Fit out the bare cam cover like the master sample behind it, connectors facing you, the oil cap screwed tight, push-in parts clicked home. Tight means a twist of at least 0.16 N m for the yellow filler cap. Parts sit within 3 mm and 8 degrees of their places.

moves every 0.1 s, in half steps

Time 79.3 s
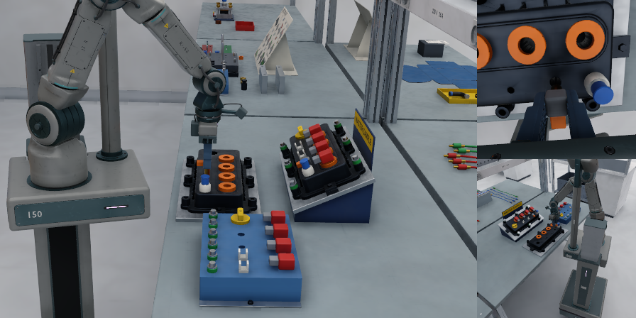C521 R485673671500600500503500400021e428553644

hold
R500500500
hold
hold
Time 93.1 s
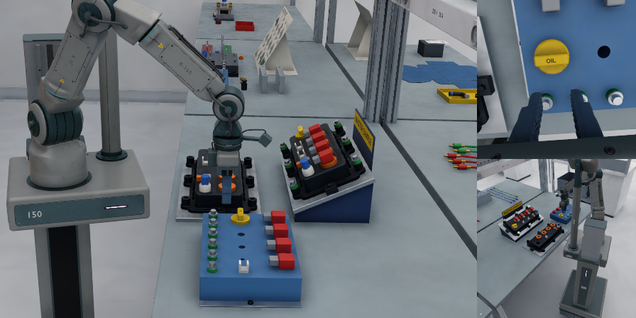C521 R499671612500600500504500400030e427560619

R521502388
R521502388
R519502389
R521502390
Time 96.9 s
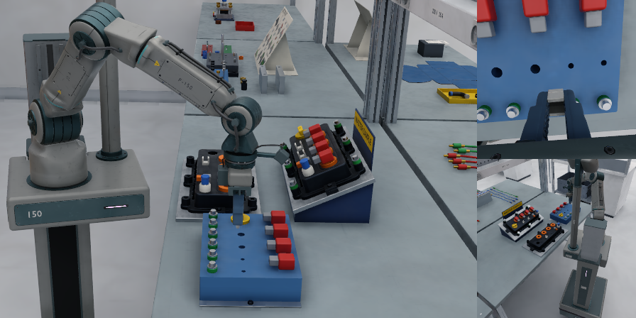C521 R505666575500600499503499400015e429572602

R475500610502500500500
R477500612
R477500612
R477498610
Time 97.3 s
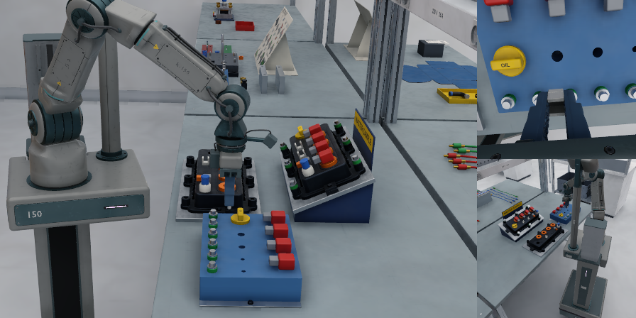C521 R500666602500600500503500400015e426562613

R477498610
R477500610
R477500610
R477500610
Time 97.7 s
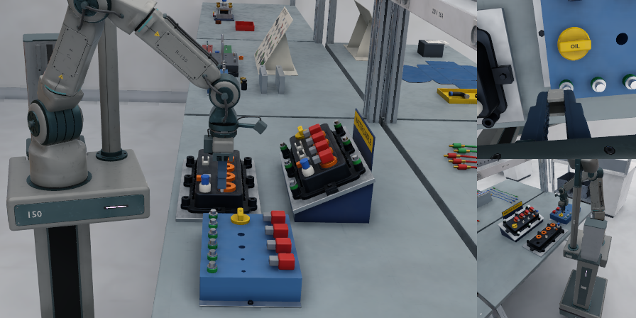C521 R495666625500600500503500400015e424556624

R477500610
R478498608
R478498608
R477500610
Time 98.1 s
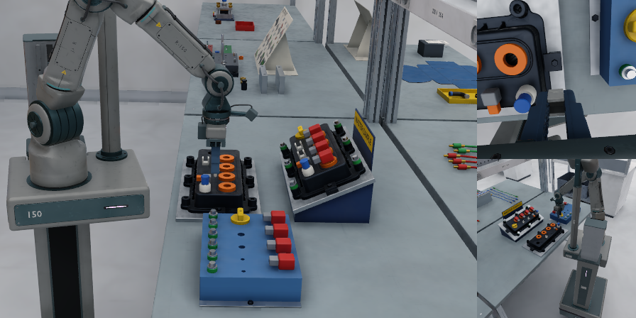C521 R490665649500600500503500400015e422552635

R477500610500498500500
R477500610
R477504610
R478512608
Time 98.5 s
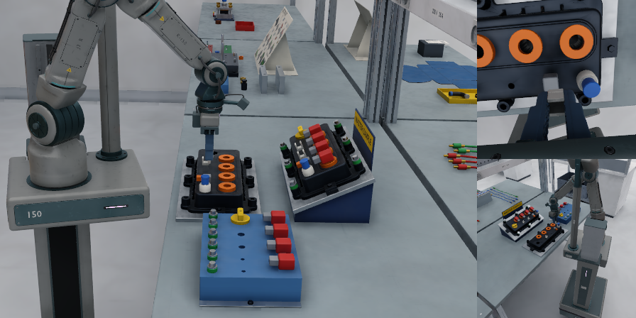C521 R485666673500600500504500400015e423551644

R481526598
R483538583
R490540553
R495534524
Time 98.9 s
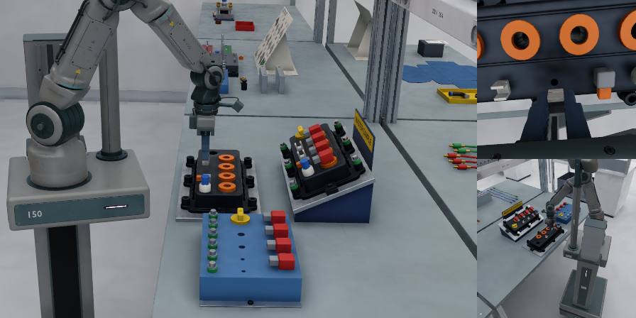C521 R482674688500600500504500400015e431553649

R497518506
hold
hold
R500500498
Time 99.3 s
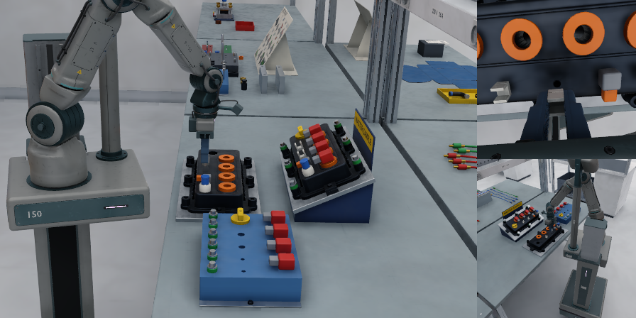C521 R482675688500600500504500400015e433554649

hold
hold
R500514500
R502528498
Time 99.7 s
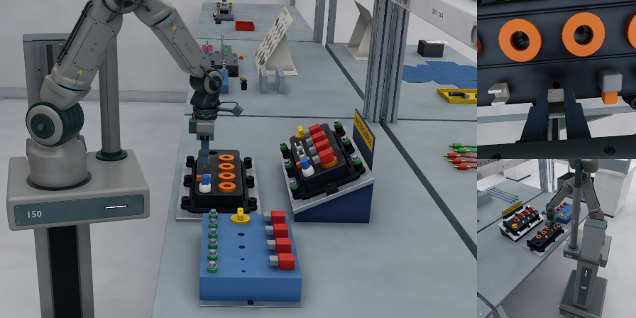C521 R482677688500600500504500400015e433555649

R502532498e527516495
R500528500
R498526500
R500524500
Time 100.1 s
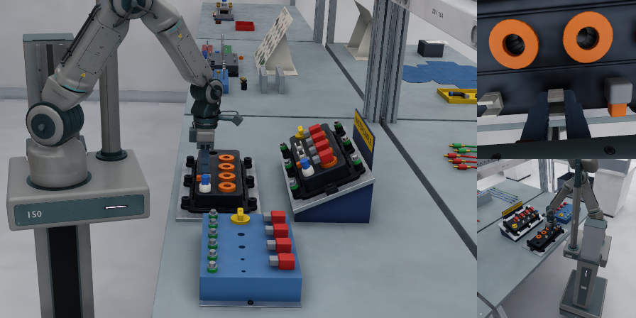C521 R482683688500600500504500400015e438558649

R500526500
R500524500
R500526498
hold
hold
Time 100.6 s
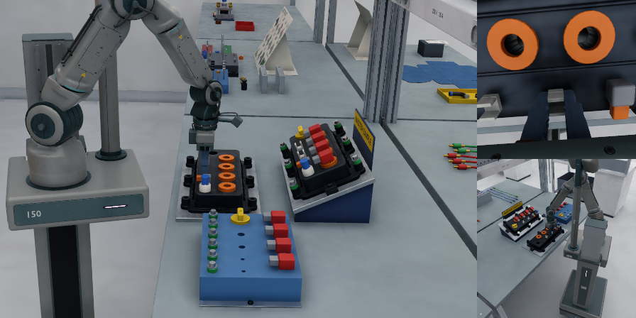C521 R482684688500600500504500400015e440558650

R500514498
R500502498500500500512
R500500498
R500498500
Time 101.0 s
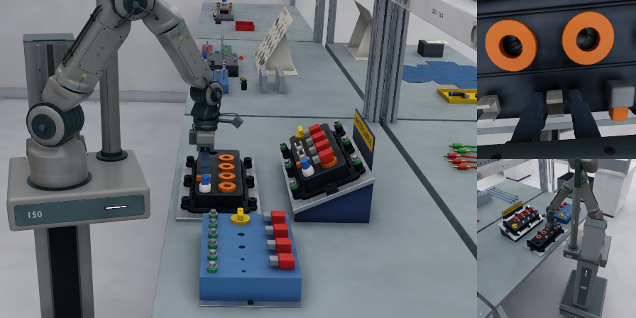C521 R482684687500600500504500400027e439558649

hold
R500496500
R500482500
R500466498
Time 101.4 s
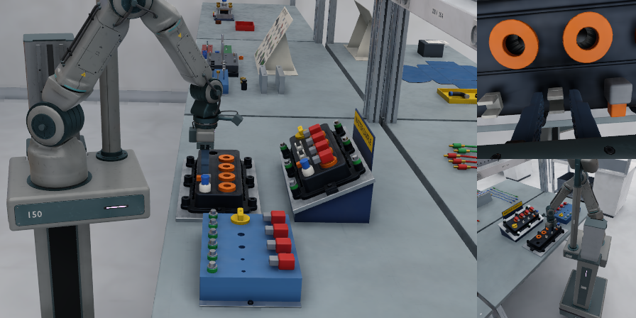C521 R482681688500600500504500400027e438557649

R501450488
R503444474500500500509
R506454444
R510470417
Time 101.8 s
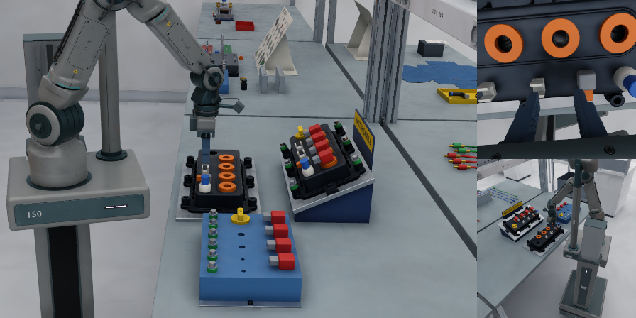C521 R483671679501600500504500400036e429553646

R511486401
R512494397
R512498397
R512500397
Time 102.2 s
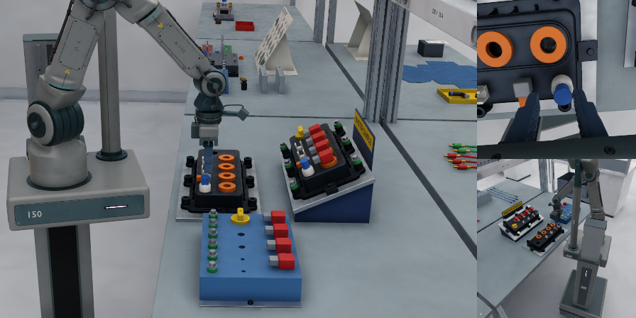C521 R486670657500600500504500400036e424552639

R512500397
R512502397
R512504397
R512506397e500516450
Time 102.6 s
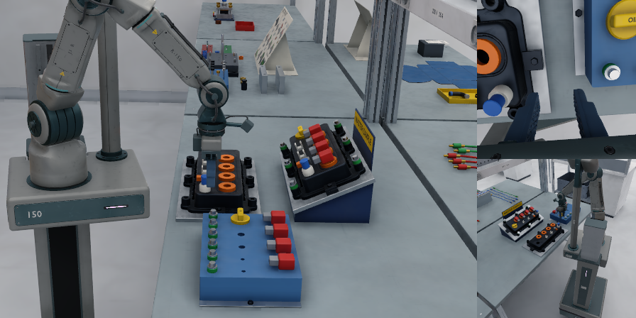C521 R489670635500600500504500400036e422553631

R511510403
R510516415500502500500
R507522442
R503522470
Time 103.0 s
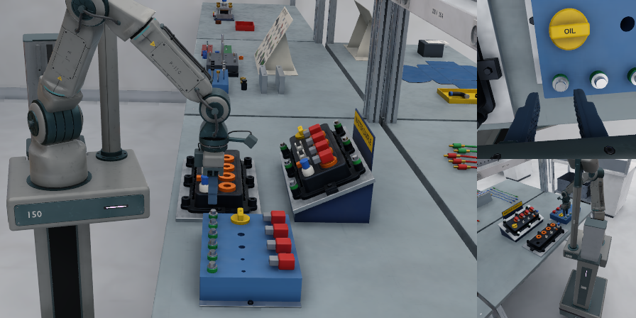C521 R491674619500600501503501400036e423557621

R501514488
R500504498
hold
hold
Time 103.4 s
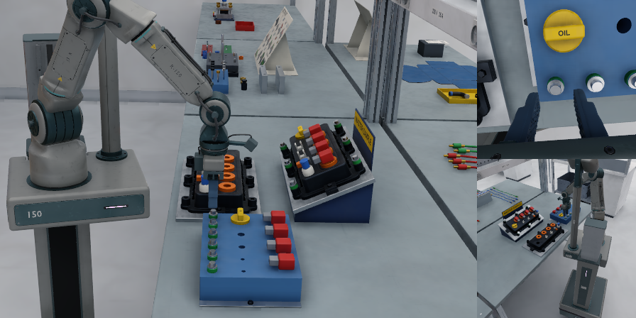C521 R491675619500600500503500400036e424558620

hold
hold
R502510502
R502522502
R502534502
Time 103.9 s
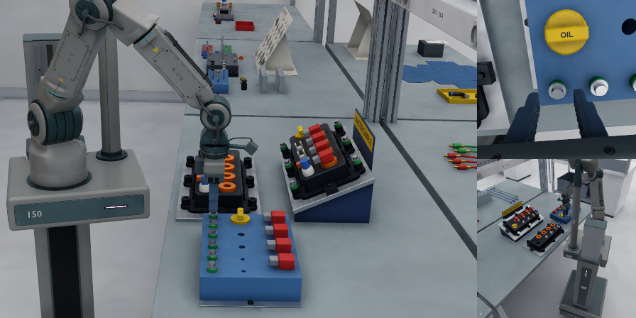C521 R491678619500600500503500400036e426559619

R500536500
R500532500
R500522498
R500512500
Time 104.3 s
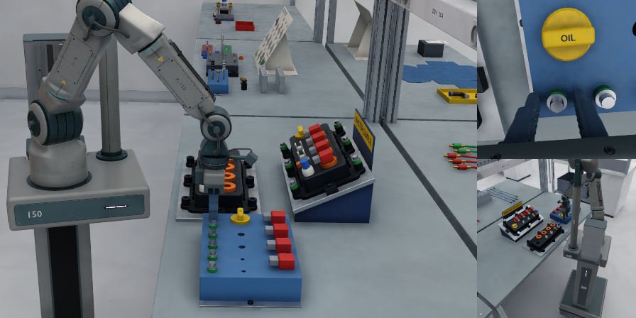C521 R491684619500600500503500400036e430562617

hold
hold
R500498500500500500473
hold
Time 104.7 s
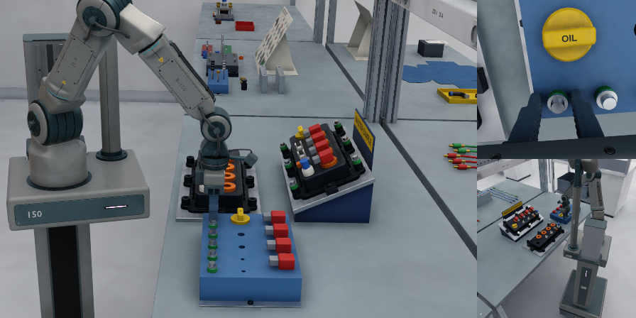C521 R491684619500600500503500400021e430562617

hold
hold
R500498500
R500482500
R501466506
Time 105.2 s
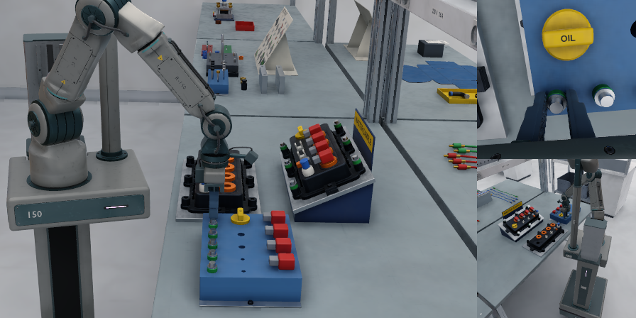C521 R491682619500600500503500400020e429562618

R505460529
R510464555
R515476584
R519488601
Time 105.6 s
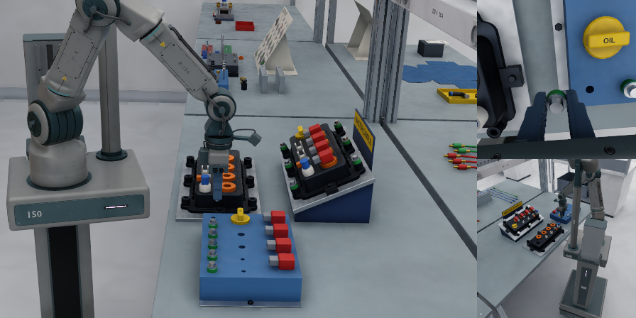C521 R494676633500600500503500400020e428558624

R522496609
R522500611
R522500611
R520500609
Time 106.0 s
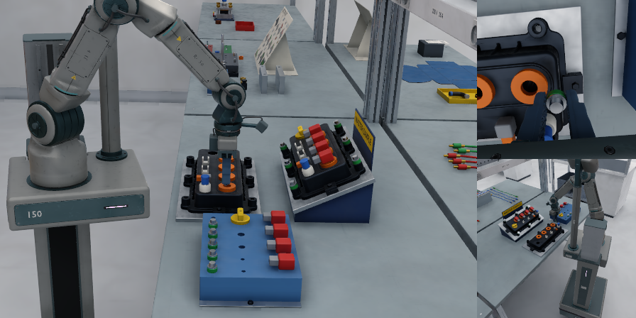C521 R498675656500600500503500400020e435558634

R520500609500498500500
R522500609
R522500609
R522500609
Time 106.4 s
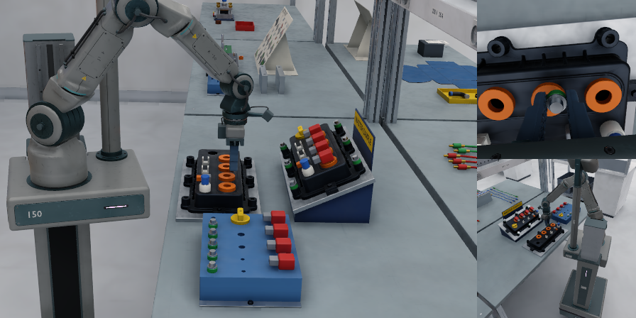C521 R503675680500600500504500400020e443561643

R522500609e539524543
R520500609
R522500609
R522498611
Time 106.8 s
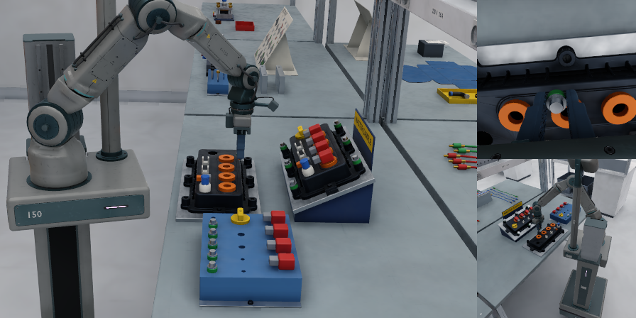C521 R507675703500600500504500400020e451567654

R522500611
R520504607
R520508603
R517510595
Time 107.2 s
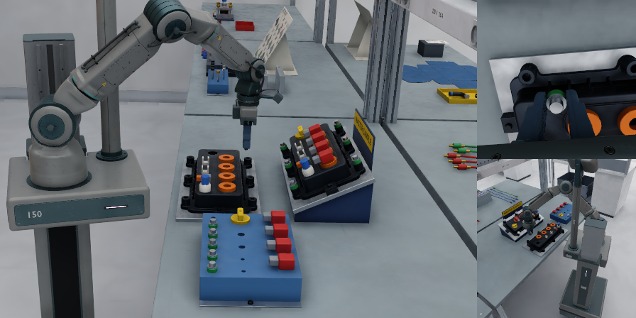C521 R511676726500600500504500400020e458574667

R512514568
R508518539
R502512514
hold
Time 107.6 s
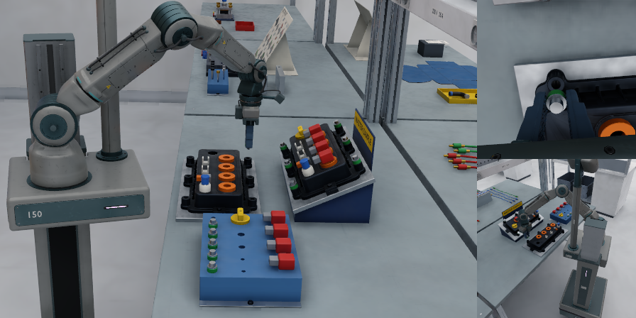C521 R513679734500600500504500400020e462580674

hold
R500498500
hold
R498508500
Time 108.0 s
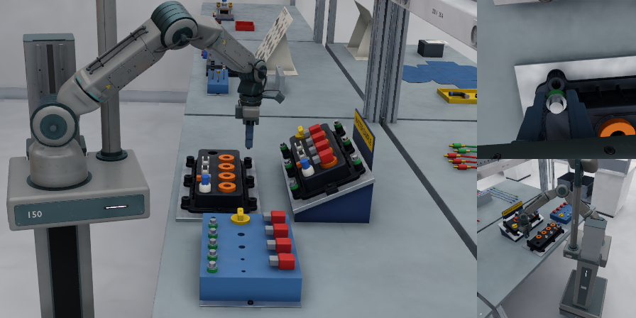C521 R513679734500600500504500400020e462580674

R498524500
R498534500
R500534502
R500530500
